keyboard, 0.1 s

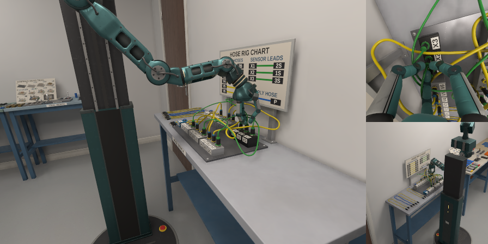R 257 245 760, 12 99 5, -91 9 41, 12, tips 0 -13 153, 12 7 152, -13 8 153. Base. Camera 1230, -2 30 95, 100 6 0

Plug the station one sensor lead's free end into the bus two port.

> q1 j2 x10 thumb 0 2 -1 index -3 -3 -2 middle 3 -2 -2
